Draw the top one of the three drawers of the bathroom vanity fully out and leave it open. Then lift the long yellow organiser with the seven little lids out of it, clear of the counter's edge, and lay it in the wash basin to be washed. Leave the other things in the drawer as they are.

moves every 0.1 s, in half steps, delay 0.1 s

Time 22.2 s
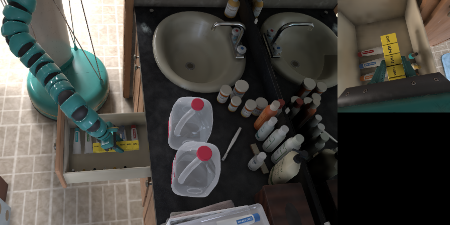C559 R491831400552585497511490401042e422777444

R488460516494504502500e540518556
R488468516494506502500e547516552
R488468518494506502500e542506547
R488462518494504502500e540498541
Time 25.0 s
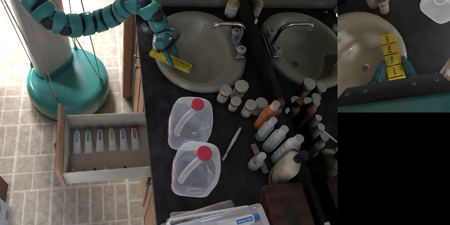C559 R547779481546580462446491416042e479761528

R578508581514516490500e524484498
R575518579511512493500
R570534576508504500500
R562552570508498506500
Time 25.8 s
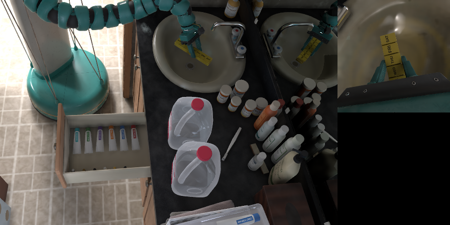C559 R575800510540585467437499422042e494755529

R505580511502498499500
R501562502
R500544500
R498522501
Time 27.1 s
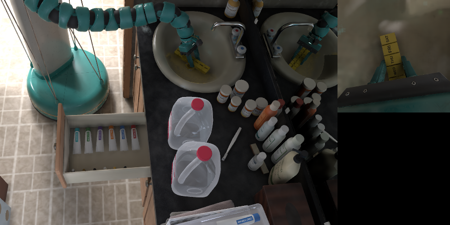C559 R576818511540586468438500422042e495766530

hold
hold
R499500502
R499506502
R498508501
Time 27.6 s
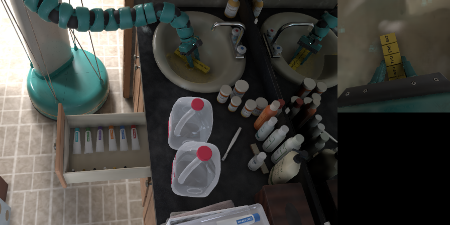C559 R576818511540586468438500422042e495766529

R498510501
R498510501
R501508502
R501508502
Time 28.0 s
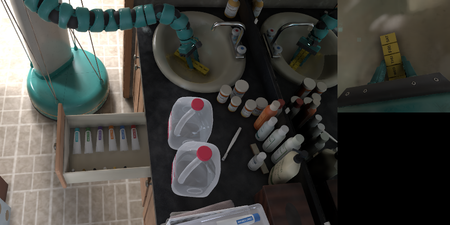C559 R576821511540586468438500422042e495768530

R498498501
R498498501
hold
hold
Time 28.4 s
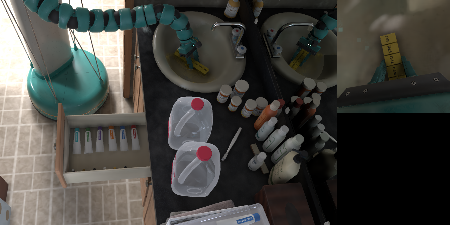C559 R576821511540586468438500422042e495768530

hold
hold
R501498502500500500524
hold
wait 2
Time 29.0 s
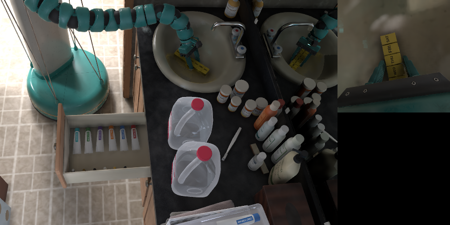C559 R577820511540586468438500422060e495767530

hold
hold
R496486501
R491464505
R486438508
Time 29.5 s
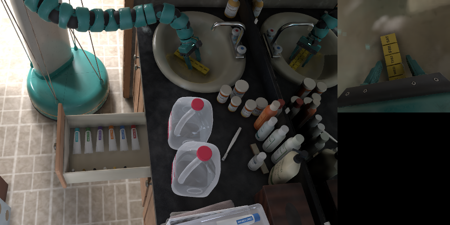C559 R576819511540586468438500422066e495767530

R480418510
R472410505498500501512
R465408501497498497500
R459412493495496497525
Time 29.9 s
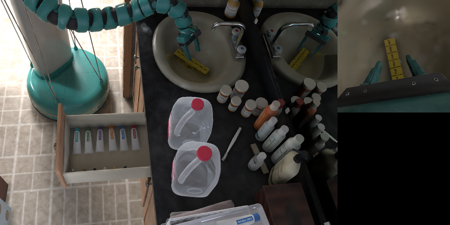C559 R571802513541585468438500421066e492762532

R454414490495496497500
R451416486495496495513
R449418487497496495500
R453426488495498497506
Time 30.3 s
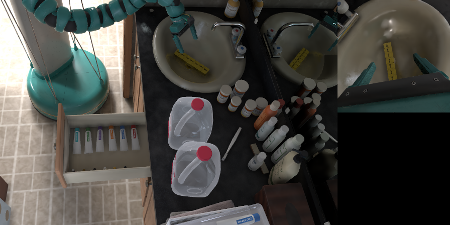C559 R561783510546582467441501419104e485758537

R466440490e490476517
R478464496498500501500e502488514
R489482499e502496508
R496494501498500501500e501498502
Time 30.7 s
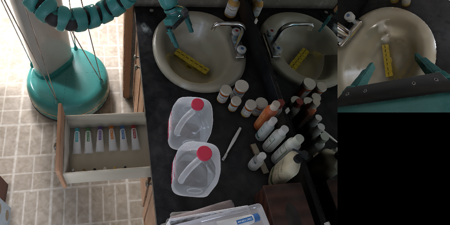C559 R555773508548581467442501418110e482754540

hold
hold
hold
hold
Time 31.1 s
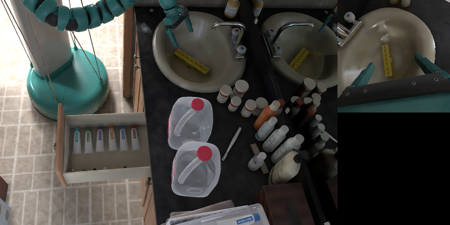C559 R555773508548581466442500418110e482754541

hold
hold
hold
hold
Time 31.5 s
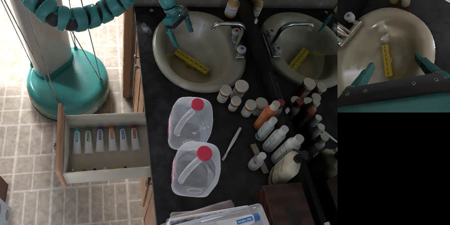C559 R555773508548581466442500418110e482754541

hold
hold
hold
hold
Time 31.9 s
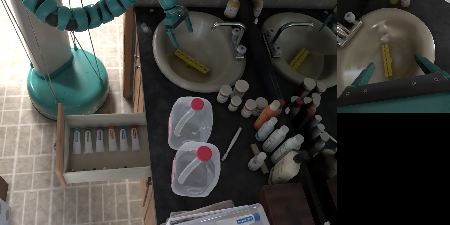C559 R555773508548581466442500418110e482754541

done
